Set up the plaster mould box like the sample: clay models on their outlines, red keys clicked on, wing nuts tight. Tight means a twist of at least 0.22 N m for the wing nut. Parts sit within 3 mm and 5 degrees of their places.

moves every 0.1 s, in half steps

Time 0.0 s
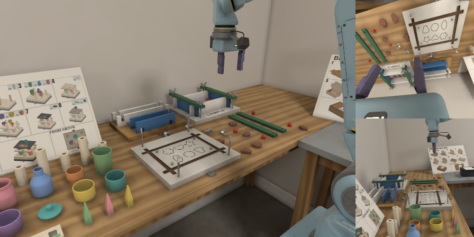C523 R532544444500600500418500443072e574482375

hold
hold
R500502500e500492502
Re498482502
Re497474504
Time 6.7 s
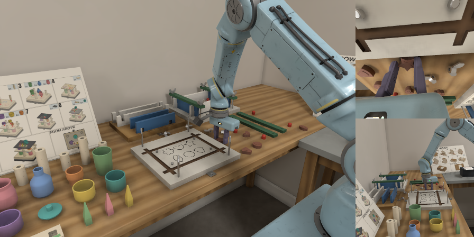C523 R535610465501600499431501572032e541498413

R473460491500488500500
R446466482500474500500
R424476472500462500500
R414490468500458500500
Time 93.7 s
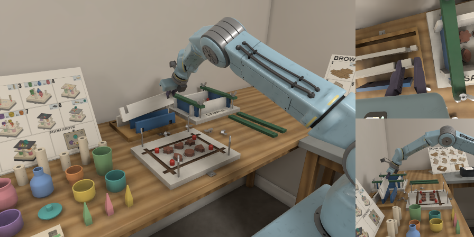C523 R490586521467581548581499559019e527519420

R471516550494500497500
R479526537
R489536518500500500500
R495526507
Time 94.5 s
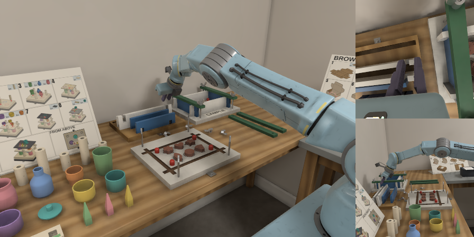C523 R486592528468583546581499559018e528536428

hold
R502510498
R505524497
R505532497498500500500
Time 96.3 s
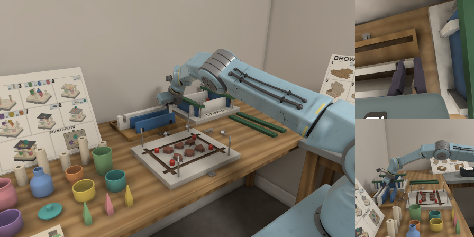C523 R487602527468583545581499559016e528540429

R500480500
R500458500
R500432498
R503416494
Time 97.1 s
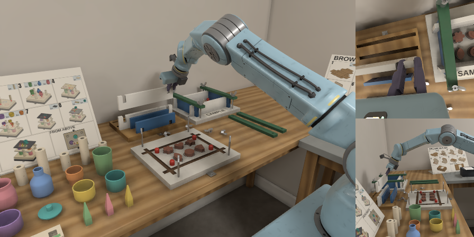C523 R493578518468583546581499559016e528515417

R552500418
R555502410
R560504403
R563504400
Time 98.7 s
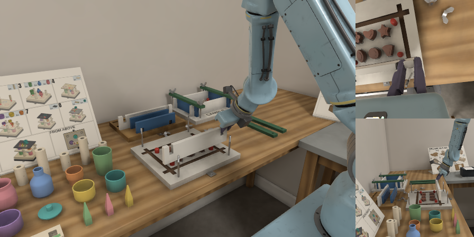C523 R538592448468583546581499559016e543479388

hold
R500502500
hold
hold
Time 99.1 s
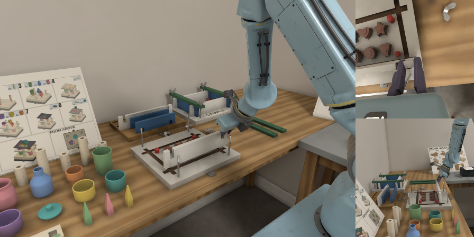C523 R538596447468583545581499559016e541481389

hold
R496510497497500506500
R496522497496500509500
R498522498
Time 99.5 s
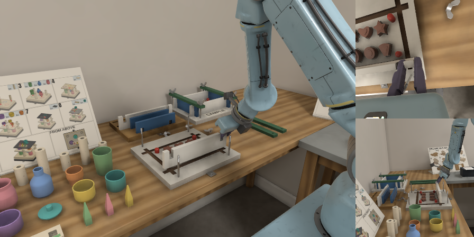C523 R538597447466583544581501559016e540483392

R500514500
R500508500
R500508500
R502504500
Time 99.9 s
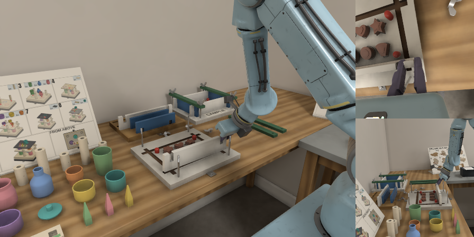C523 R538601447465583544581503559016e538485393

R502502500
R502500500500500498500
R500502500503500496500
hold
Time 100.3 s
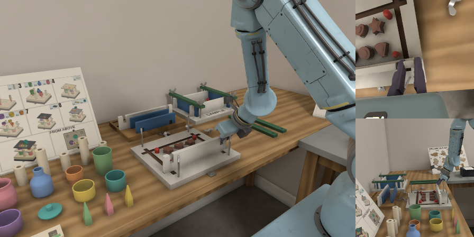C523 R538601447466583545581501559016e537486393

R500502500502500498500
hold
R498502500
hold
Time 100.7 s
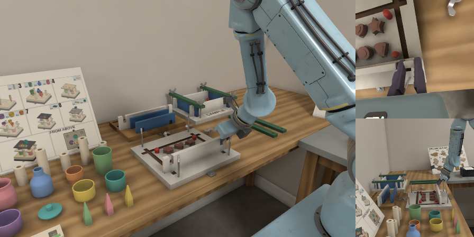C523 R538601447467582546581500559016e536486392

hold
R500502500500500500510
hold
R500496500
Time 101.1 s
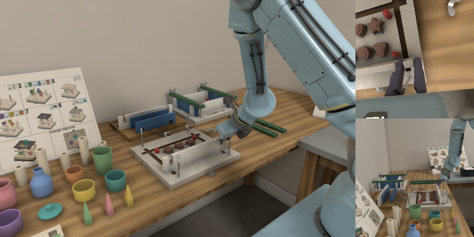C523 R538601447467582546581499559022e536486392

R500484500
R496470497
R496458499500500500493
R483458505496492497500
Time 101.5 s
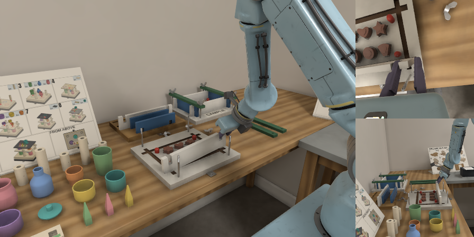C523 R538595447467582546581499559025e541481389

R461470515493478495500
R447482523489468492503
R445490524492468490500e539494530
R449494525494470491500e525502531
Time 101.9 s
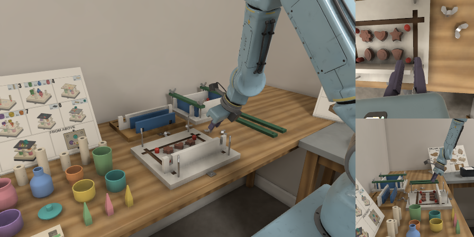C523 R528591451464587534568499574021e550477391

R449498523493470493500e498512524
R451500524493470493500e467522512
R442502526494464489500e440534503
R434504529493458484500e424546502
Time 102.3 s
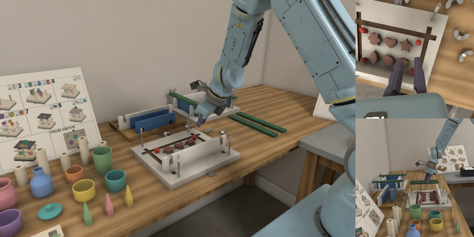C523 R518590456463590523551499586021e544481394

R423504533493454482500e427554509
R416502539495448481500
R415502543498444479500
R413502543498444477500
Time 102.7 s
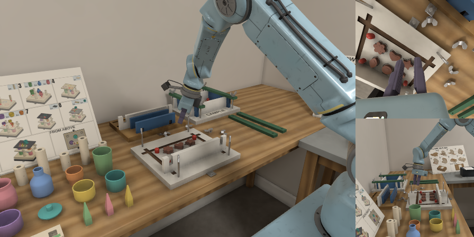C523 R501591464471596506516498599021e530495399

R417502542500448480500
R426500539503454484500
R430500538505456485500
R435498535506458487500
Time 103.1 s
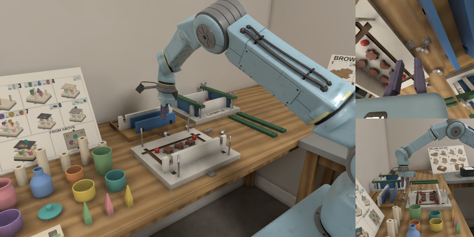C523 R482591474488599498473499596021e521511407

R446500531506466489500
R455500526506472491500
R455500526505472493500
R457506525505474493500
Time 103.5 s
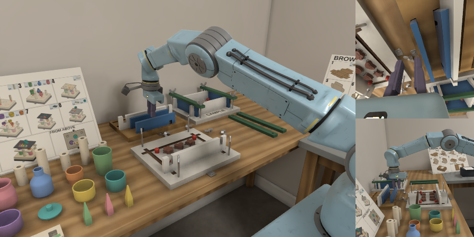C523 R471591480496600500451498587021e518526414

R464514520505478493500
R477516514503486496500
R491508506502494500500
hold
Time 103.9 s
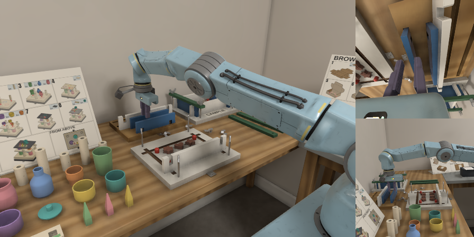C523 R465594483499600502441498581021e518540419

R498498500500500500500
hold
hold
hold
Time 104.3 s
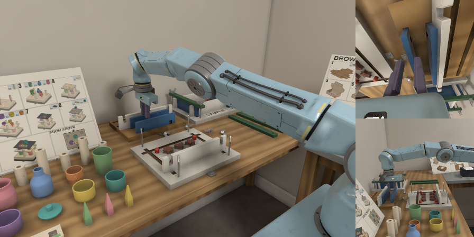C523 R465594483499600502441498581021e518540420

R500512498
R502524498
R502528498
R504526499
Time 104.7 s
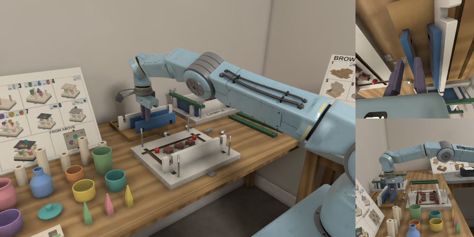C523 R466598483499600502441498581021e517540419

R502522498
R502514498
R500508498
R500502500
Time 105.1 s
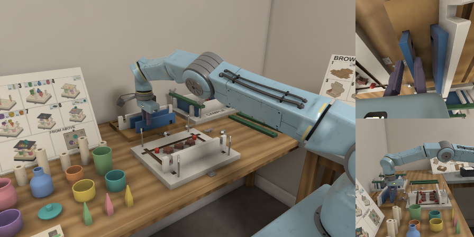C523 R466601483499600502441498581021e516540418

hold
R500500500500500500478
hold
hold
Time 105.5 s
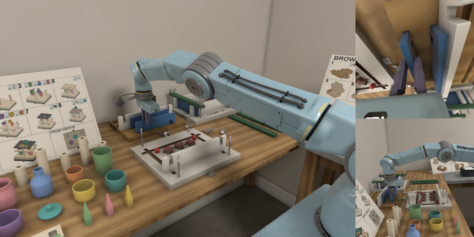C523 R466601483499600502441498581012e516540418

hold
hold
hold
hold
hold
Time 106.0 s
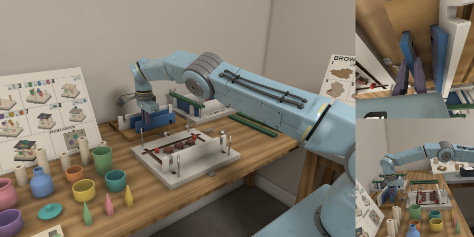C523 R466601483499600502441498581011e516540418

R500482500
R500462500
R500434498
R501420494500496498500
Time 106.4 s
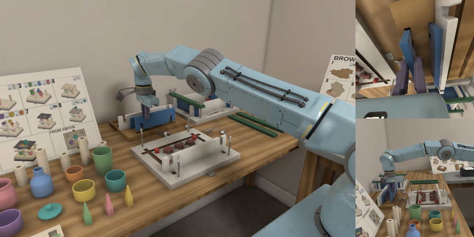C523 R466593483499600502441498581011e517537418

R508424477500484498500
R513434460500472500500
R516448444500464500500
R522472437500458498500
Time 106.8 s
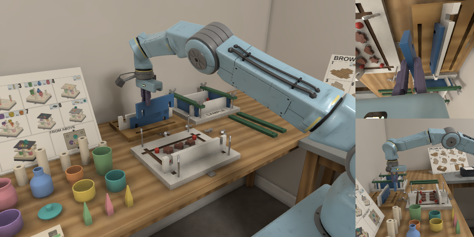C523 R469579475499600502427498568011e518519409

R525490427498452498500
R527496420498446498500
R530498414500442498500
R530500412500442498500
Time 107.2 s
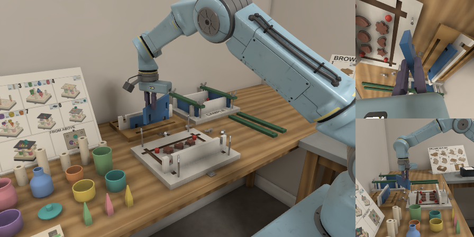C523 R475578458499600501406499533011e523500396

R530500414498442498500
R530500414498442498500
R530500414500442498500
R530500414500442498500
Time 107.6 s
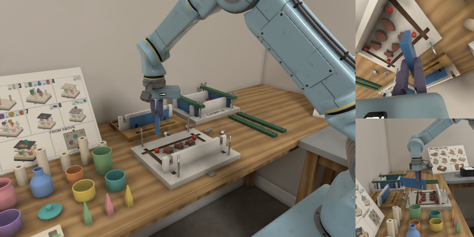C523 R481578438500600501401500488011e530487386

R530500416500442498500
R530506414500442500500
R529514420500446500500
R520526449500466498500
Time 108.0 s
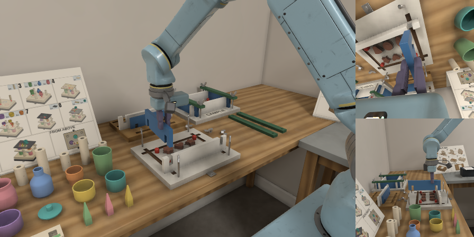C523 R487579422500600501412500452011e538479379

R508534477498484498500
R501524494
hold
hold
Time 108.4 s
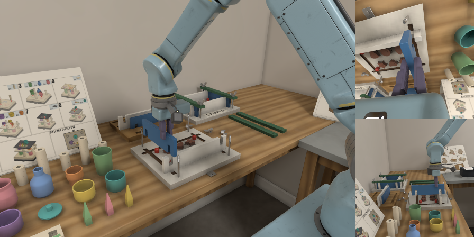C523 R489584417501600500419501442011e537479379

hold
R500514502
R498530502500500502500
R498536502
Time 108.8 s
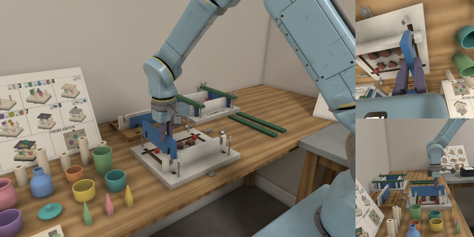C523 R489588417501600500419500442011e536481381

R500532502
R500522500
R500516500
R498510500
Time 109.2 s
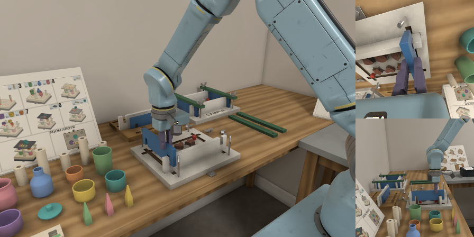C523 R488593417500600500419500442011e533483382

R498506500
R498504500
R500504500
hold
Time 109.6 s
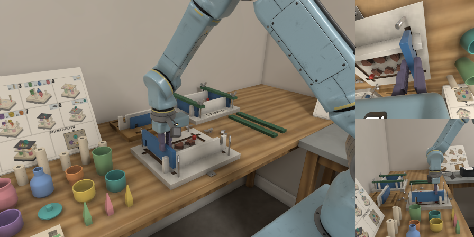C523 R488594417500600500419500442011e532484383

hold
hold
R502510500
R502518500
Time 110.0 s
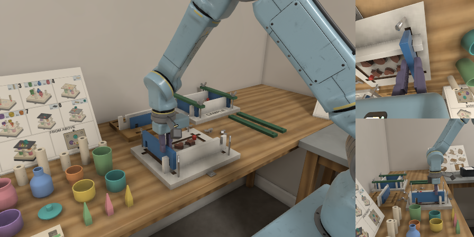C523 R488596417500600500419500442011e532484383

R500520500
R500516500
R500510500
R498508500
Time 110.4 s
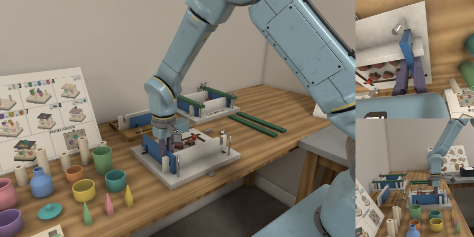C523 R488599417500600500419500442011e530486384

R500508498
R500510500
hold
R500502500
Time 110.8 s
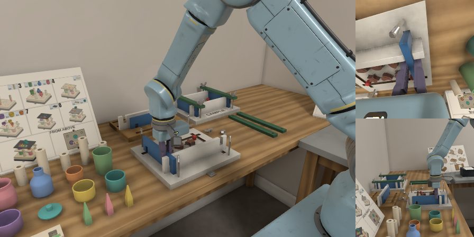C523 R488601417500600500419500442011e530487385

hold
hold
R500500500500500500510
R500500500500500500507
hold
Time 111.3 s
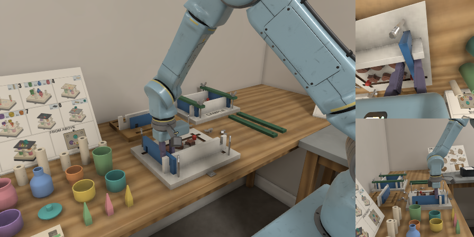C523 R488601417500600500419500442020e530487385

hold
R500498500
R500488500
R498474500
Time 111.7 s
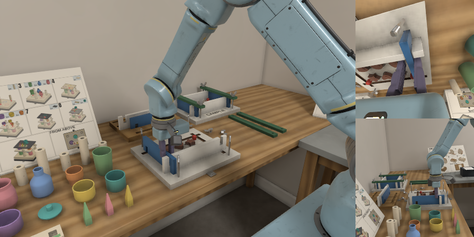C523 R488599417500600500419500442018e530487384

R498452498
R499438506500496500500
R496450542502478498500
R493478584503456496505
